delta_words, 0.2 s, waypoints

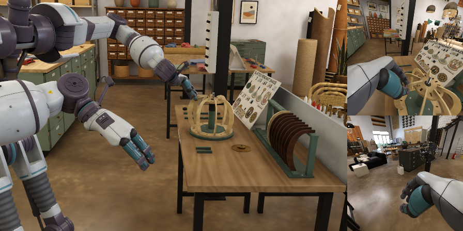R -73 374 844, 52 82 23, 48 -6 -88, 14, tips 21 41 153, 34 75 155, 9 75 155. L 115 419 1743, 61 79 5, 2 5 -100, 0, tips 21 -47 154, 30 -68 154, 6 -67 153. Base. Camera 1437, 1 29 96, 100 -2 0

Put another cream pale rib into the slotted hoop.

R right 0 close 1t500500500i500500500m500500500 L down 2 close 1t500488496i500505498m500506497 B500500500
